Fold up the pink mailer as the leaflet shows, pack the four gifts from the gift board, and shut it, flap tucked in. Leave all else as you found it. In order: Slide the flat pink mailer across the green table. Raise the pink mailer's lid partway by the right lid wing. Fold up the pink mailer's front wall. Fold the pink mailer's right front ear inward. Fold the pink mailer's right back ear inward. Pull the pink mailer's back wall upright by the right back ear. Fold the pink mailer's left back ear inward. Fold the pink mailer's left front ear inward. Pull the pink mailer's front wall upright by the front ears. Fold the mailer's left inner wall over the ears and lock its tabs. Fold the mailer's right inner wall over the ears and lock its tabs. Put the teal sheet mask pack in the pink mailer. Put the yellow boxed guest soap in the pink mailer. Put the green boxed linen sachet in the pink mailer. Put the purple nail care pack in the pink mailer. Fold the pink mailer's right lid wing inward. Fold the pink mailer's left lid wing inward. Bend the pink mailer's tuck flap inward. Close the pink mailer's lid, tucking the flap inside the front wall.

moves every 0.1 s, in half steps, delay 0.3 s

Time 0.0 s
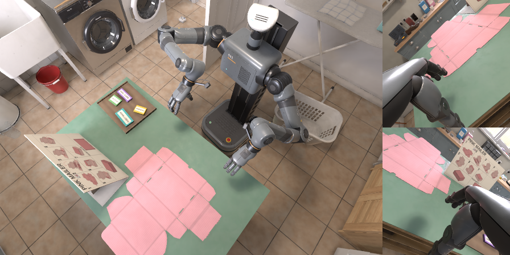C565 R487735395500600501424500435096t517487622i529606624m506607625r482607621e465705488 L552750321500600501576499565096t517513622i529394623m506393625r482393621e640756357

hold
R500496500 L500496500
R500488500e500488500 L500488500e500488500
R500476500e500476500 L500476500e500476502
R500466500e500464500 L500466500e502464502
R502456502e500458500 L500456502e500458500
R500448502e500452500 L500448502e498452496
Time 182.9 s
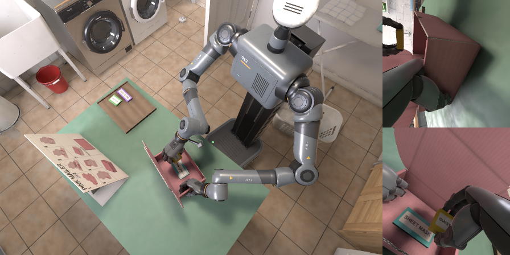C565 R479752325500600500418500443043t517515624i526574625m506575625r485575621e499724425 L492776287450578461555494417004t513459622i525439623m506439624r486439621e611712298

R496566494498500500500e508508502
R496552496e504504502
R496542498
R498524500500500500500
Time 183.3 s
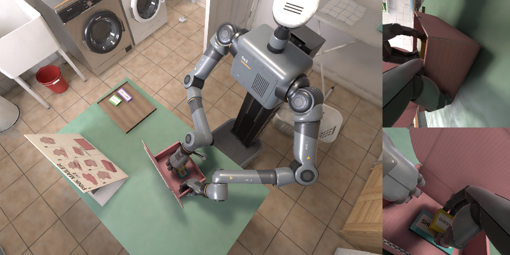C565 R481767319500600500416500445043t517515624i526574625m506575625r485575621e503726423 L492776287450578461555494417004t513459622i525439623m506439624r486439621e611712298

hold
hold
hold
hold
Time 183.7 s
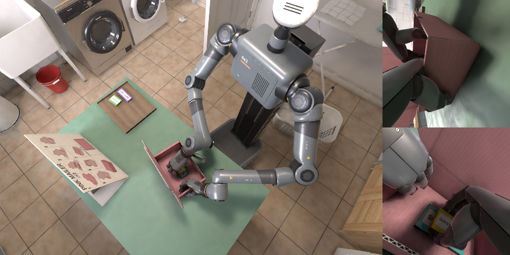C565 R481774319500600499416500445043t517515624i526574625m506575625r485575621e503726423 L492776287450578461555494417004t513459622i525439623m506439624r486439621e611712298

hold
Rt501510499i500494499m500497499r500499500
Rt500501500i500499500m500499500r500499500
Rt500499500i500501500m500501500r500501500
Rt500499500i500502500m500502500r500502500
Rt500499500i500502500m500503500r500503500
Rt500498500i500503500m500503500r500503500
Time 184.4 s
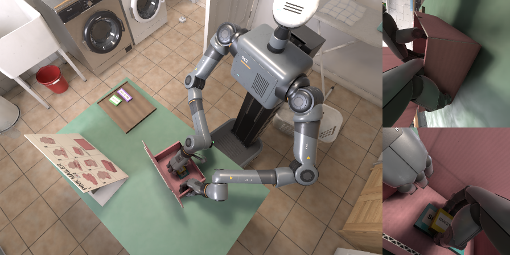C565 R481774319500600499416500445047t517513624i526576625m506576625r485576621e503726423 L492776287450578461555494417004t513459622i525439623m506439624r486439621e611712298

Rt500492500i501509500m500509500r499508500
Ri501510500m500509500r499509500
Rt500495500
Rt500499500
hold
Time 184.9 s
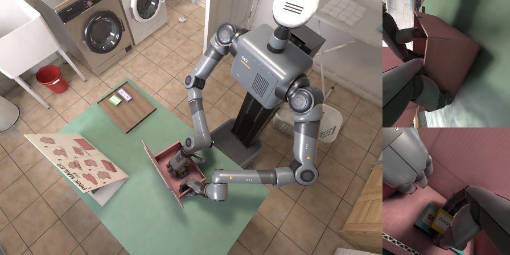C565 R481774319500600499416500445060t517507624i527584625m506584625r484583621e503726423 L492776287450578461555494417004t513459622i525439623m506439624r486439621e611712298

hold
R500500496
hold
R498484498
R500456500
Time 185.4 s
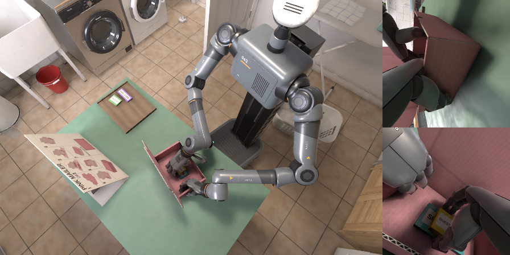C565 R481774319500600499416500445064t517506624i527587625m506587625r484587621e503726423 L492776287450578461555494417004t513459622i525439623m506439624r486439621e611712298

R500428502
R500410508
R487416526502498500500e473486517
R468440557504494502500
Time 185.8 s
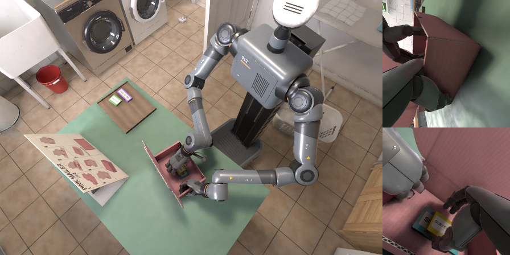C565 R481764320500600499416499445064t517506624i527587625m506587625r484587621e502725423 L492776287450578461555494417004t513459622i525439623m506439624r486439621e611712298

R453468580504490502500
R445490592502488500500
R443502592502488502500
R443504592504490502500e483490599
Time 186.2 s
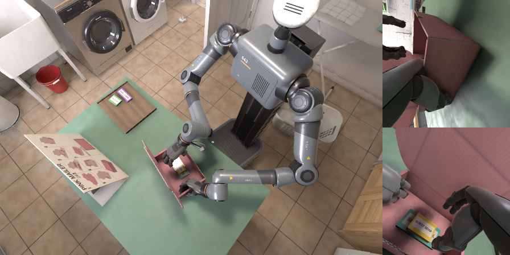C565 R475750334498600500419499441064t517506624i527587625m506587625r484587621e496724433 L492776287450578461555494417004t513459622i525439623m506439624r486439621e611712298

R437504588504490502500
R431506582502492502500
R425508579502494500500
R420508573502494500500
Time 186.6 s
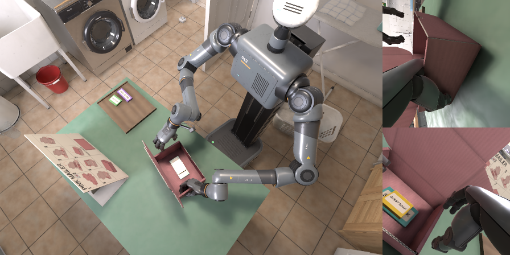C565 R462750354496600502425498434064t517506624i527587625m506587625r484587621e493723454 L492776287450578461555494417004t513459622i525439623m506439624r486439621e611712298

R416508571
R416508571500496500500e494468558
R418508571500496502500e494464554
R416508571502496502500e497468544
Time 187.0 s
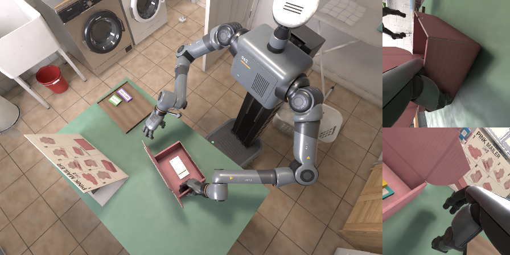C565 R447751368496600502427499432064t517506624i527587625m506587625r484587621e492718469 L492776287450578461555494417004t513459622i525439623m506439624r486439621e611712298

R418508571502496500500e497468536
R418508571502496500500
R418506571500494502500
R418508571500494502500
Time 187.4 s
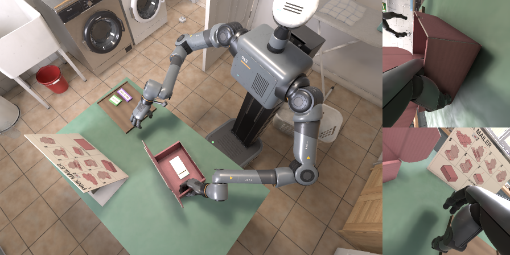C565 R430753384495600503430498429064t517506624i527587625m506587625r484587621e491710479 L492776287450578461555494417004t513459622i525439623m506439624r486439621e611712298

R418508571502496502500
R418508571502496502500
R418506569500496502500
R418506569500496500500
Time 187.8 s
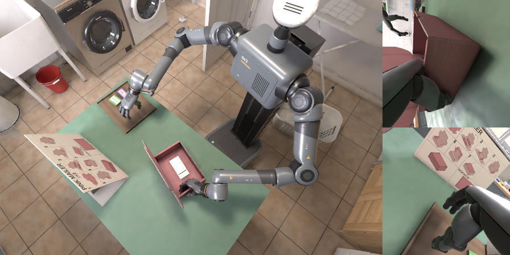C565 R412754400494600503433498426064t517506624i527587625m506587625r484587621e490704484 L492776287450578461555494417004t513459622i525439623m506439624r486439621e611712298

R422508569502496500500
R424508565502496502500
R428508560502496502500
R434506556502496502500
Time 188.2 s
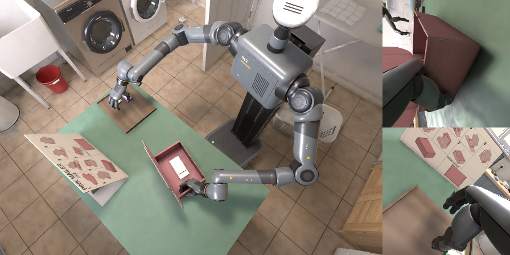C565 R395755416493600503435498424064t517506624i527587625m506587625r484587621e486700482 L492776287450578461555494417004t513459622i525439623m506439624r486439621e611712298

R451504540502496502500
R477504517
R494502502
hold
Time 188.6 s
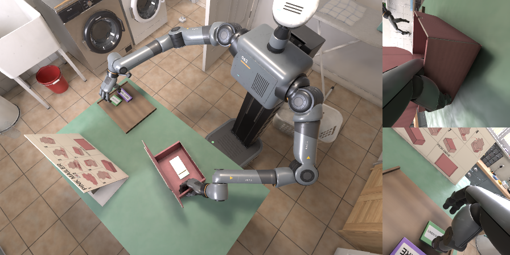C565 R381756428492600503437498422064t517506624i527587625m506587625r484587621e482698474 L492776287450578461555494417004t513459622i525439623m506439624r486439621e611712298

hold
hold
R496526498t500502500i500498500m500499500r500499500
R494552498t500504500i500497500
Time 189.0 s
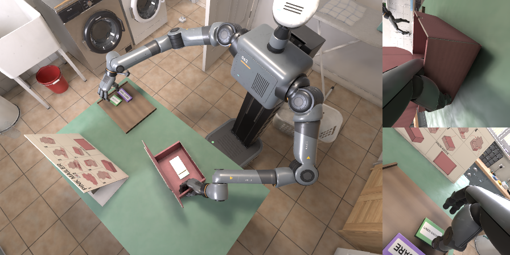C565 R381756429492600504438498422064t517506624i527587625m506587625r484587621e481698474 L492776287450578461555494417004t513459622i525439623m506439624r486439621e611712298

R494566496500498498500t500502500i500499500
R494562496t500504500i500498500m500498500
R494558496t500499500i500501500m500499500 Lt508473487i499514495r500504499
R494552496
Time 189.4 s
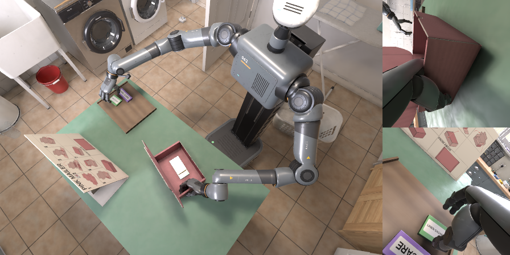C565 R380764429492600504438498422060t517509624i527585625m506586625r484586621e481701469 L492776287450578461555494417004t513459622i525439623m506439624r486439621e611712298

R496532496i500501500m500501500
R498512498
hold
hold
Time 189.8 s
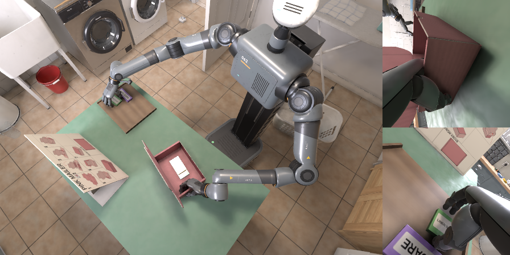C565 R379774428492600503438498422061t517507624i527585625m506585625r484586621e479702460 L492776287450578461555494417004t513459622i525439623m506439624r486439621e611712298

Rt500502500i500497500m500497500r500497500
Rt500505500i500495500m500495500r500495500
Rm500495500r500495500
Ri500495500m500495500r500495500
R498506498i500495500m500495500r500495500
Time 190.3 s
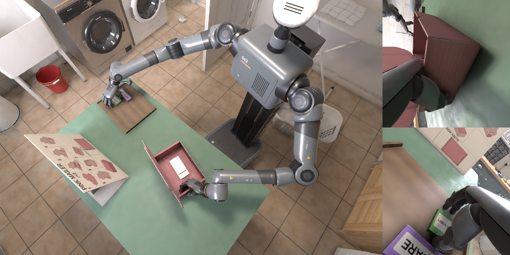C565 R379774429492600504438498422058t517508624i527583625m506583625r484583621e479702460 L492776287450578461555494417004t513459622i525439623m506439624r486439621e611712298

Rt500505500i500495500m500495500r500495500
Ri500495500m500495500r500495500
Ri500495500m500495500r500495500
Rt500501500i500499500m500499500r500495500
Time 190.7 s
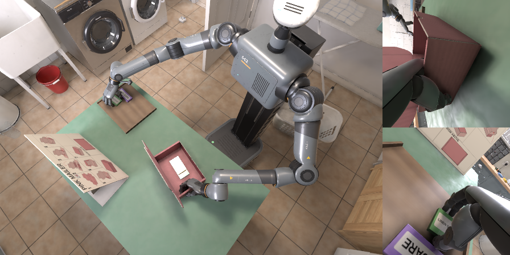C565 R379774429492600504438498422052t517509624i526577625m506577625r485577621e479703460 L492776287450578461555494417004t513459622i525439623m506439624r486439621e611712298

Rt500508499i500497499m500499499r500496500
Rt501516499i500494499m500497499r500499500
Rt501522498i499492499m500495499r500498500
R498500498
R498476498t501522497i499490498m500493498
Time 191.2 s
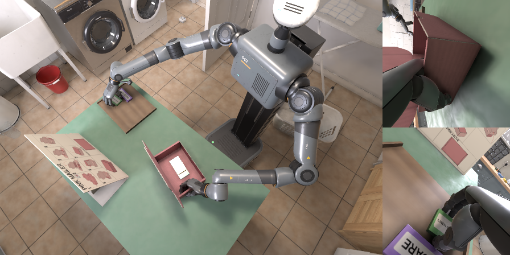C565 R379774429492600504438498422049t517509623i526574624m506575624r485573621e479703460 L492776287450578461555494417004t513459622i525439623m506439624r486439621e611712298

R498446496i499489498r500497499
R513430484i499488498m500492498r500497499
R533432467500502500500e518486571
R554454448500504500500
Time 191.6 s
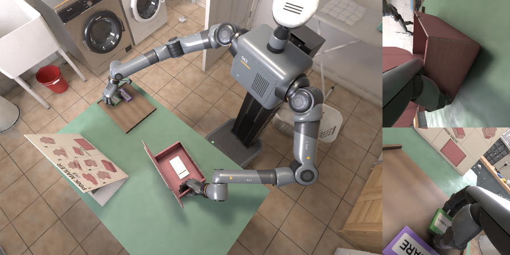C565 R379769428492600504438498421046t517512624i526574625m506575625r485573621e480702465 L492776287450578461555494417004t513459622i525439623m506439624r486439621e611712298

R570478432500506500500
R578490423500506500500
R580492423498506500500
R578492425498506498500
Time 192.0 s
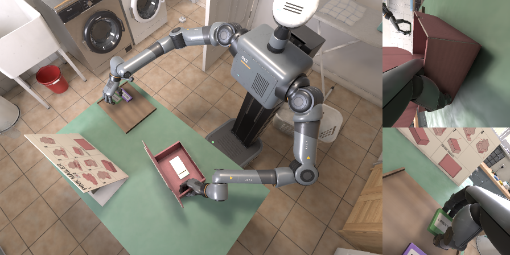C565 R393758416492600504436498424046t517512624i526574625m506575625r485572620e485701479 L492776287450578461555494417004t513459622i525439623m506439624r486439621e611712298

R578492425500506498500
R578492423
R580494423500504500500
R578494423500506500500
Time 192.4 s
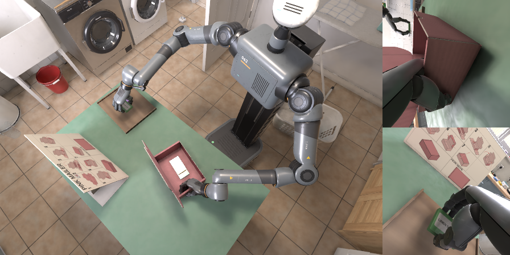C565 R408756403492600504433498426046t517512624i526574625m506575625r485572620e489704483 L492776287450578461555494417004t513459622i525439623m506439624r486439621e611712298

R578494423500506498500
R578492423500504498500
R578492423500504500500
R580492423502506500500
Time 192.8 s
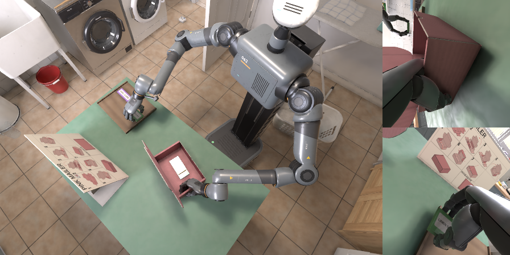C565 R426754387492600504430498429046t517512624i526574625m506575625r485572620e491710479 L492776287450578461555494417004t513459622i525439623m506439624r486439621e611712298

R580492423502506500500e498526450
R579492421500504500500e498522446
R580494423500504498500e500524440
R577494421500506498500
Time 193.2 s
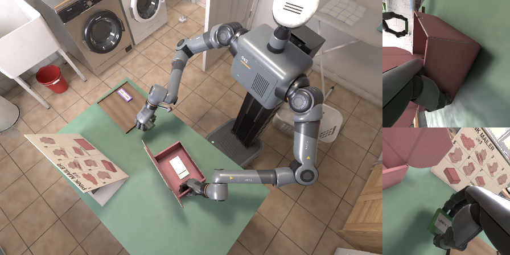C565 R445752369492600505426497432046t517512624i526574625m506575625r485572620e492717470 L492776287450578461555494417004t513459622i525439623m506439624r486439621e611712298

R575494419500506500500
R569494414502506500500
R561496410502508500500
R557496404500510500500
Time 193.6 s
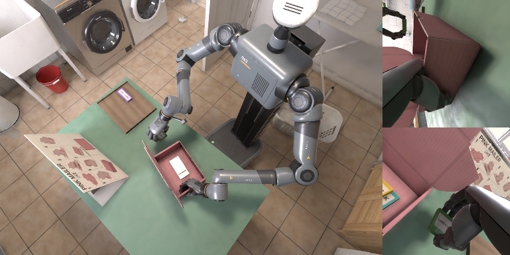C565 R461750354493600505424497435046t517512624i526574625m506575625r485572620e492722455 L492776287450578461555494417004t513459622i525439623m506439624r486439621e611712298

R557498404500510500500e513496400
R555506404500510500500e519490403
R547518410500510500500e527492411
R532546433e528500441
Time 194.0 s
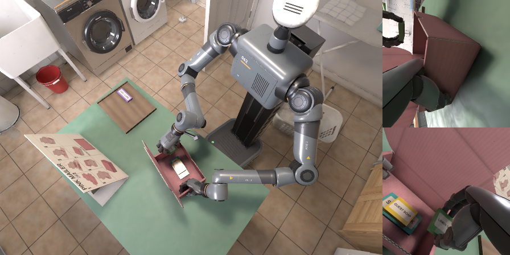C565 R474750335493600506419498441046t517512624i526574625m506575625r485572620e495723434 L492776287450578461555494417004t513459622i525439623m506439624r486439621e611712297

R515570459498502500500e523506471
R503578480t503520498r500499500e518510491
R498570492e512510500
R496558496
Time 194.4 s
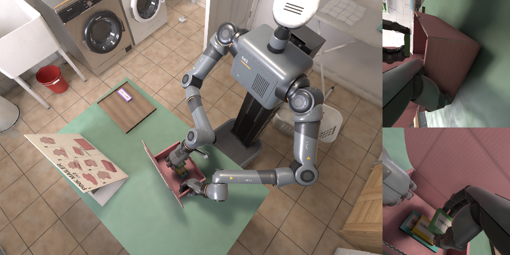C565 R481760320493600506416498445046t517512624i526574625m506575625r485572620e500723420 L492776287450578461555494417004t513459622i525439623m506439624r486439621e611712298

R496542498
R498524498500500500500
hold
hold
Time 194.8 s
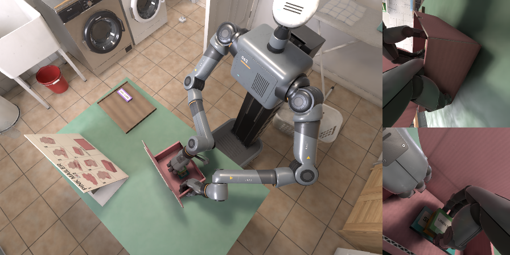C565 R481770319493600506416497445046t518512624i526574625m506574625r485571620e503724420 L492776287450578461555494417004t513459622i525439623m506439624r486439621e611712298

R498510500t501515498i499491498m500494498 Lt507473487m500508497r500505498
Rt500505500i500497500m500498500
R498508500t500499500i500501500m500501500r500501500
R498506500t500499500r500502500
Rt500499500i500502500m500502500r500503500
R498500500t500498500i500502500m500502500r500503500
R498474500t500495500i501507500m500508500r499508500
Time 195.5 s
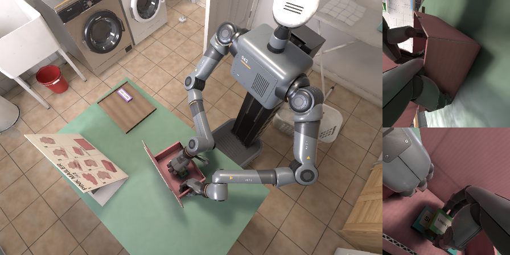C565 R481770319493600506416497445050t517509624i526576625m506576625r485572620e503724420 L492776287450578461555494417004t513459622i525439623m506439624r486440621e611712298

R500444502t500493500i501511500m500511500r499514501
R496422512t500496500i501509500r499512501
R487416526500498498500t500501500e475490519
R470440553500496498500i500501500e468496549
R454470576500494498500e470504577
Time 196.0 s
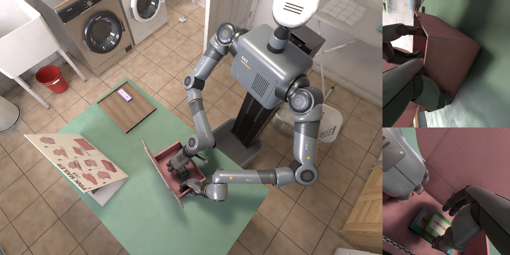C565 R482762320493600506416497445064t517504624i527585625m506585625r484584621e501723421 L492776287450578461555494417004t513459622i525439623m506439624r486440621e611712298

R447492590500492496500t499501500e477508595
R443500592500492496500e483504599
R443504590500494496500e487498598
R443504590500494496500
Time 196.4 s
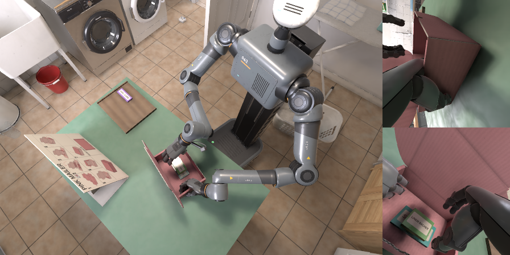C565 R474750336494600504419498442065t517506624i527587625m506588625r484587621e495724436 L492776287450578461555494417004t513459622i525439623m506439624r486440621e611712297

R439504586500494498500
R435506584500496498500
R431508582500496498500
R429508580
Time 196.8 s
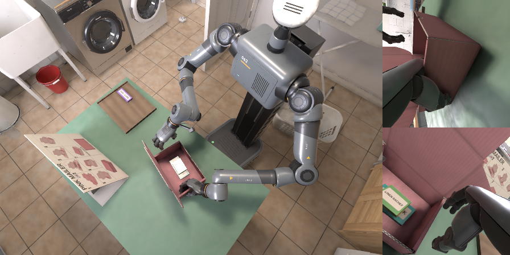C565 R463750353496600503422499438065t517506624i527587625m506588625r484587621e493723457 L492776287450578461555494417004t513459622i525439623m506439624r486440621e611712298

R431508578500498498500e500470572
R431508580500498498500e502466568
R429506580498498500500e506466562
R429508580498496500500
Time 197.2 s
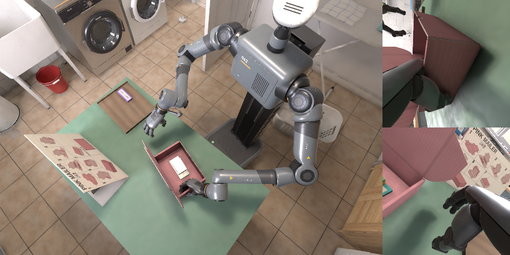C565 R447751373497600502424499435065t517506624i527587625m506588625r484587621e494718473 L492776287450578461555494417004t513459622i525439623m506439624r486440621e611712297

R431508580500496498500
R431508580
R431506580500498498500
R431506580
